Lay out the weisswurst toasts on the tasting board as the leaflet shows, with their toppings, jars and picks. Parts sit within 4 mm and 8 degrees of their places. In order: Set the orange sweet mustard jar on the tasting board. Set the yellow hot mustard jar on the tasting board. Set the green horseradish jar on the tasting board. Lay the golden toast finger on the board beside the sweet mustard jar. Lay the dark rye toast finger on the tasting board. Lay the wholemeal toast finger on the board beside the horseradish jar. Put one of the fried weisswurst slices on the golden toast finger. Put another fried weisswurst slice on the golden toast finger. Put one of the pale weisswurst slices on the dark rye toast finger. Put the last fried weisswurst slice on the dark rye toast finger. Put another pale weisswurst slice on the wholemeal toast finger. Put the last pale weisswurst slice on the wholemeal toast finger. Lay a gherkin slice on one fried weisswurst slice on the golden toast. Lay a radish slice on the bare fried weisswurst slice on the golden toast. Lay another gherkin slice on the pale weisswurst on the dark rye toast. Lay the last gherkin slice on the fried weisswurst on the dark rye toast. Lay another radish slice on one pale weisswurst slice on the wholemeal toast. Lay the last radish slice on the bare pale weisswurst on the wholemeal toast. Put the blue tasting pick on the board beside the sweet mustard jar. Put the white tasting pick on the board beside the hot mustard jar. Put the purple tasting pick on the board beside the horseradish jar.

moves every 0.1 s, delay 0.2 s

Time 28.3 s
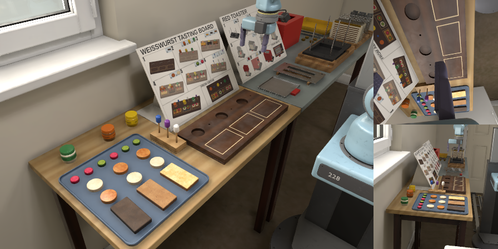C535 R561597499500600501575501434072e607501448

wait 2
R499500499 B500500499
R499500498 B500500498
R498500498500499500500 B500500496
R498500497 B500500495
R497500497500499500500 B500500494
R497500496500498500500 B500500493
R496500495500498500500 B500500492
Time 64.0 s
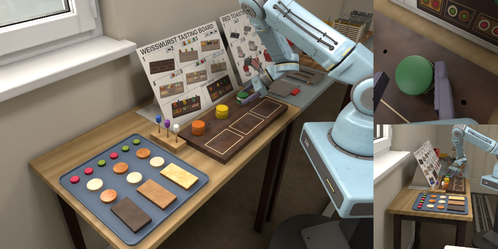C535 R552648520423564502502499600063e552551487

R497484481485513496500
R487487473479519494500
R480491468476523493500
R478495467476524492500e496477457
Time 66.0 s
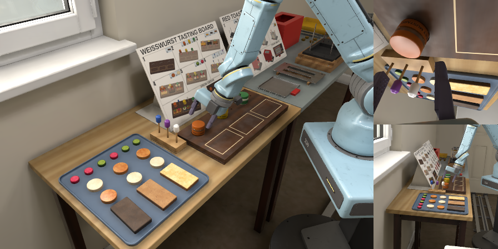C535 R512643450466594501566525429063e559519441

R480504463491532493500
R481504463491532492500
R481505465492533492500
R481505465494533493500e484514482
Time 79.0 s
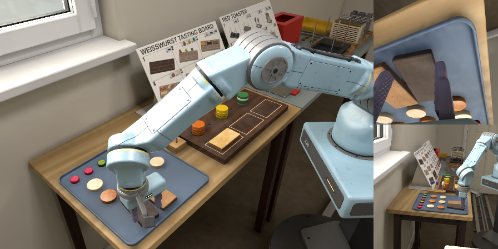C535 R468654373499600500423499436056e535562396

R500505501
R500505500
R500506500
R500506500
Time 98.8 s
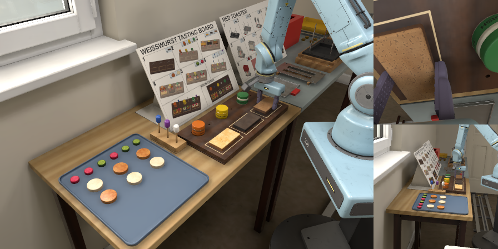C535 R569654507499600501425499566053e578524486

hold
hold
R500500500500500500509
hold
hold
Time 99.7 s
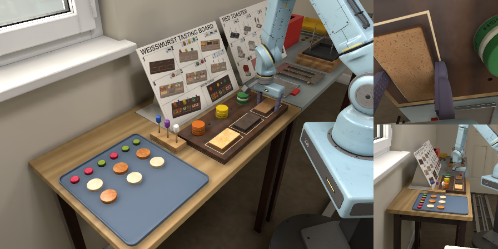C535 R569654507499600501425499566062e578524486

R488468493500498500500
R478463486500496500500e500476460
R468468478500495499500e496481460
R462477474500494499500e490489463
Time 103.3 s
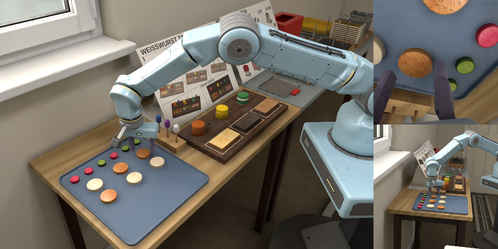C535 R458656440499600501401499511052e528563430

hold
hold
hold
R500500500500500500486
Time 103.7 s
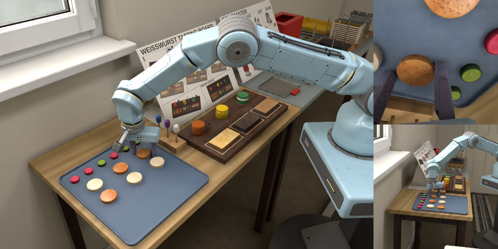C535 R458658440499600501401499511052e528564430

hold
hold
hold
R500500500500500500494
hold
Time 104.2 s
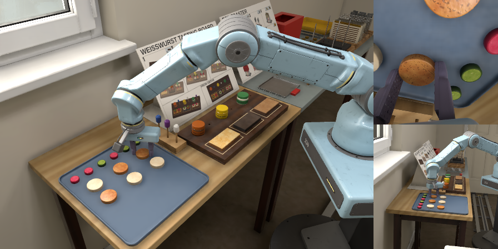C535 R458658440499600501401499511041e528564430

R501494500500500500490
R502483500
R511473500500500500505
R525470500500501500500
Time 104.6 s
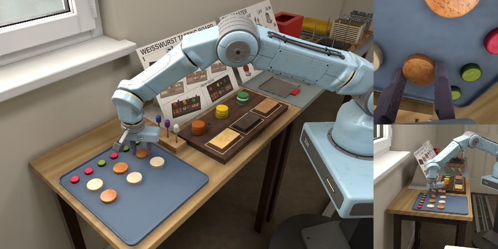C535 R459656440499600501401499511036e529561429

R539473500
R549481501500502499497
R551489503500502499500
R533495503
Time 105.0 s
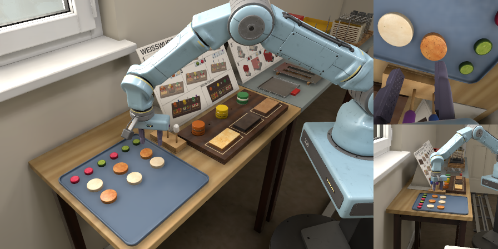C535 R471645439498600501401498512041e538542428

R513498501
R501501500
hold
R500499500500500500515
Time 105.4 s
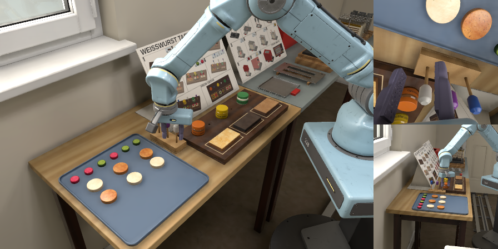C535 R483643440499600501401499514039e542536428

R500493500
R500484500
R496483499
R489489499
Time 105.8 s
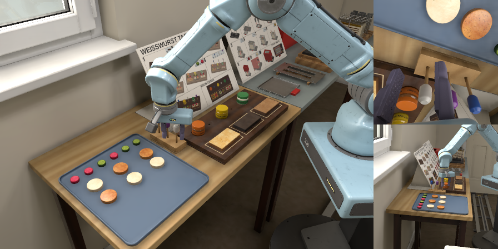C535 R483640440499600501401499514052e544534428

R478502499500499500500
R468516498
R463527498500499500500
R462530498500498500500
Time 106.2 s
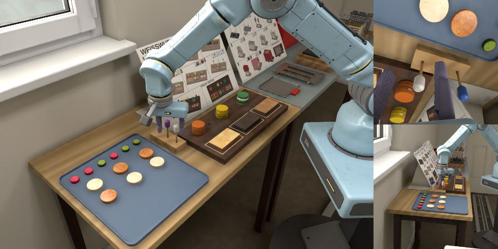C535 R476638440499600501401499513054e539540428

R469528498
R479524498
R489514500
hold
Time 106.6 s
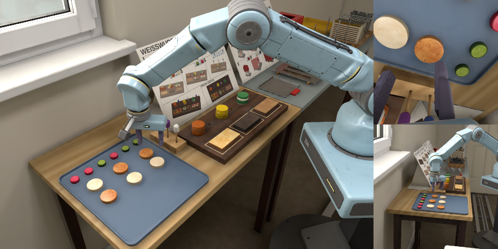C535 R462650439500600501401500511054e530557428

R499501500
hold
hold
R501504501
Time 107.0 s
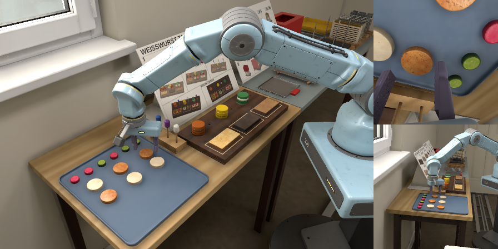C535 R460653439499600501401499511054e530559428

R501510502
R501514502
R501513501
R502507500
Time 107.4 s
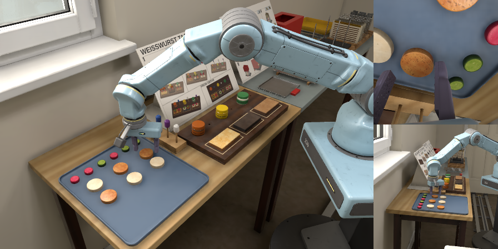C535 R460655439499600501401499511054e529561429

hold
R500500500
hold
R500500500500500500496
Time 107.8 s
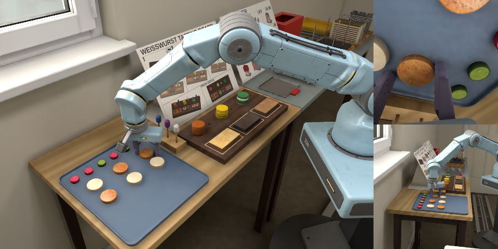C535 R461658440499600501401499511054e528562429

hold
hold
hold
hold
hold
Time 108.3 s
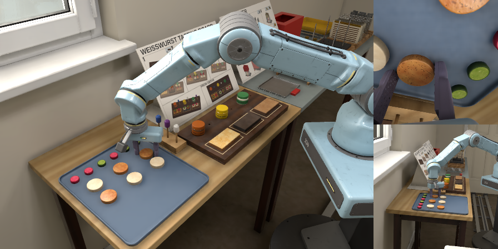C535 R461658440499600501401499511050e529562429

R500500500500500500491
hold
hold
R500500500500500500497
hold
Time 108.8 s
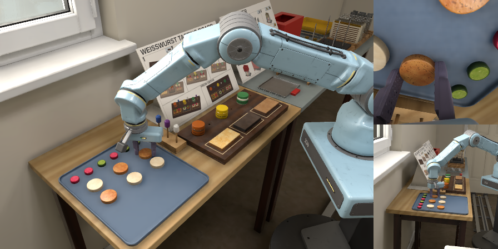C535 R461658440499600501401499511042e529562429

hold
hold
hold
hold
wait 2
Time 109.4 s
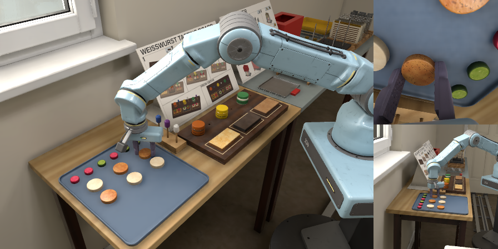C535 R461658440499600501401499511039e529562429

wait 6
R501490500
R505478500
R517471499
R530472499500501500500
R543478501500502500500
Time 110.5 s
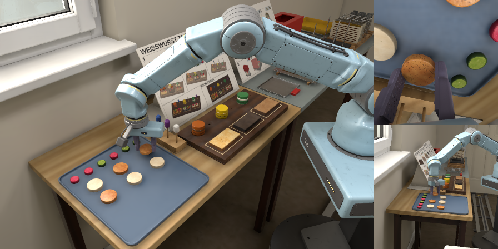C535 R464651439499600501401499511039e532554428

R550486504500502500500
R554491506500502499500
R555493507500502499500
R554495508500502499500e524470509
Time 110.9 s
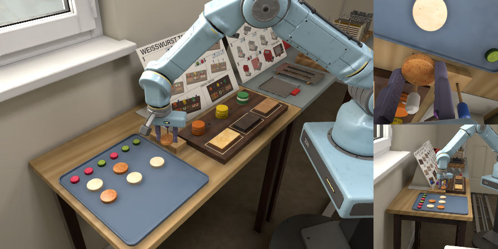C535 R484644440499600500401499514039e543536428

R554497510500503499500
R552500512
R549505512500502500500
R537512511500502500500
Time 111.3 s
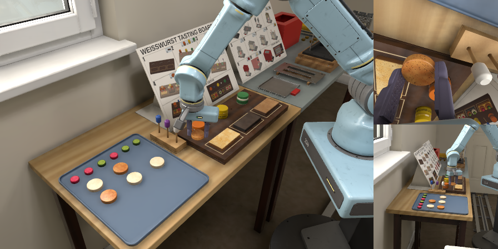C535 R507642444499600500401499517039e553524432

R524518508
R512519504
R505515501
R501508500
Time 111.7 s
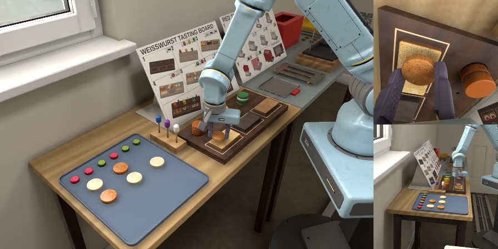C535 R519649448499600500402499519039e553524436

hold
hold
R500500500500500500517
hold
hold
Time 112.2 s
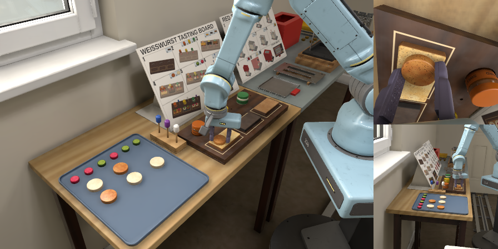C535 R519651448499600500402499519040e552525437

hold
R499499500
R497490500
R494481499
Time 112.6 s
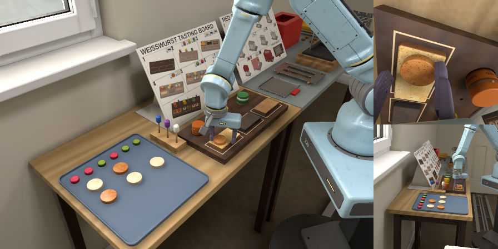C535 R519651448499600500402499519057e552525437

R483477495
R471480490
R459488486
R452495484
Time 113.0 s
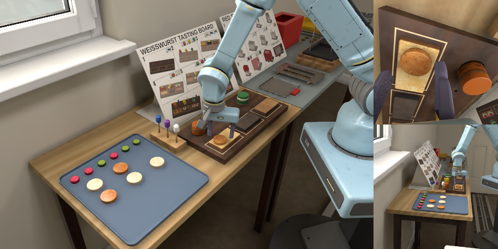C535 R514643446499600500402499519057e555522432

R449501483
R450503483
R450505483e477529492
R450507482
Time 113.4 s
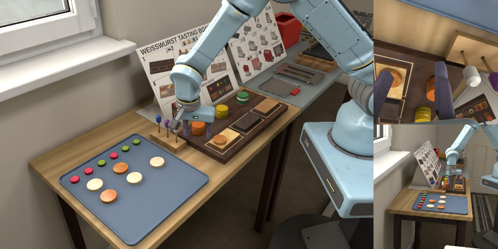C535 R494641440499600500402499519057e546531426

R451507483
R451506483
R452507484
R453508484
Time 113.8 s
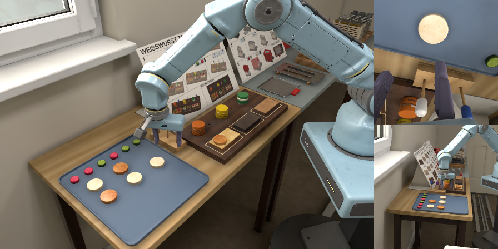C535 R472643432500600501402499519057e536546422

R460509487
R467509490
R471508491
R474511492
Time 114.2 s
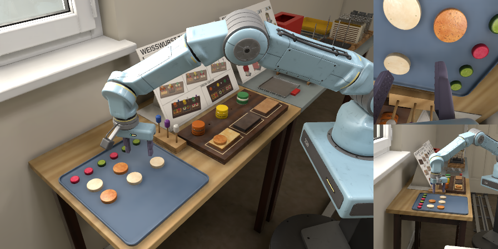C535 R453647426500600501402500519057e528566421

R479515493
R487513496499500500500
R494507498
hold
